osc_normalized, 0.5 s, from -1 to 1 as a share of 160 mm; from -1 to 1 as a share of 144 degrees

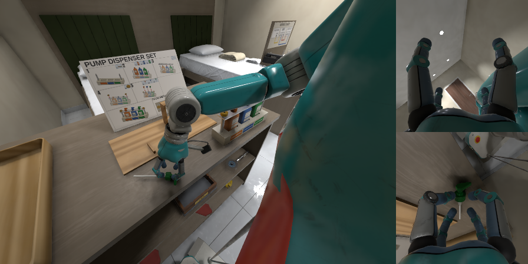R 335 -187 826, 11 27 -96, 10 96 28, 35, tips 0 -25 122, 24 0 122, 0 23 122, -24 0 122. L 228 105 1460, -71 -41 57, -59 79 -17, 126, tips 0 73 123, 73 0 123, 0 -73 123, -73 0 123. Base. Head -52 41. Camera 128 -66 1178, 47 -59 -66, -78 -62 0

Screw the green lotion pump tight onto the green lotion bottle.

[0.035, 0.029, -0.136, 0.007, 0.007, -0.006, 0.40, 0.000, -0.008, 0.007, 0.015, 0.000, 0.008, 0.000, 0.022, 0.009, -0.017, 0.000, 0.009, 0.000, 0.000, 0.000, 0.000, 0.000, 0.000, -1.00, 0.000, 0.000, 0.000, 0.000, 0.000, 0.000, 0.000, 0.000, 0.000, 0.000, 0.000, 0.000, 0.000, 0.000, 0.000, 0.000, 0.000]
